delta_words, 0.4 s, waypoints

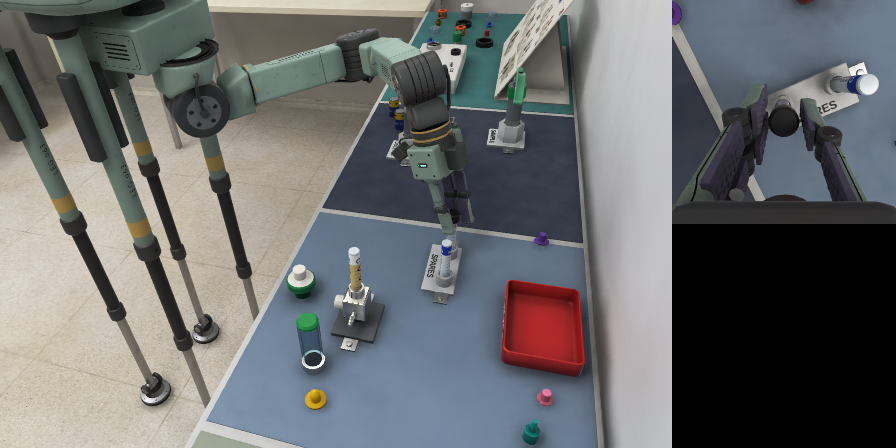R 162 562 703, 24 95 -22, -65 -1 -76, 28. Camera 654, -4 62 78, 100 7 0

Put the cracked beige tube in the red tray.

R left 1 up 4 away 1 open 12
